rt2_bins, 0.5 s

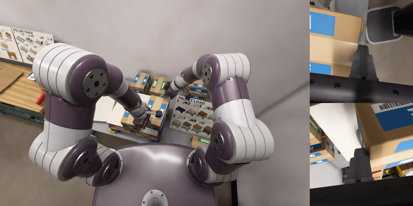R 438 -44 378, 4 51 -86, -95 28 12, 0. L 262 32 374, -4 -25 -97, -94 35 -5, 0. Base. Head 0 58. Camera 10 0 1000, 53 0 -85, 0 -100 0

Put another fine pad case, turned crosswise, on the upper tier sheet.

0 135 147 87 128 130 144 255 131 137 87 129 127 144 255 128 128 128 128 128
